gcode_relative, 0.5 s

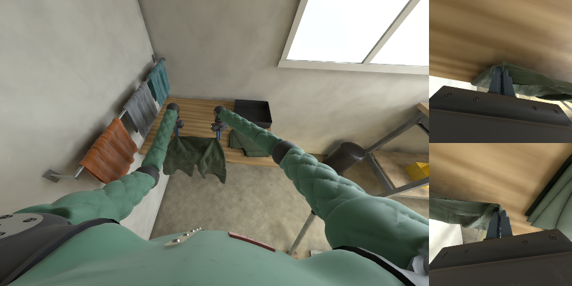R 840 48 852, -25 0 -97, 48 -87 -13, 4. L 840 368 850, -26 -1 -97, 0 -100 1, 4. Base. Head 6 52. Camera 143 10 1685, 61 6 -79, 10 -100 0

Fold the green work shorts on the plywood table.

T1 G91 G1 X-0.1 Y0.1 Z0.1 A0.0 B0.0 C0.0 S0.0
T2 G91 G1 X0.1 Y-0.1 Z-0.1 A0.0 B0.0 C0.0 S5.6
M100 (base) 60.7 0.0 -0.1
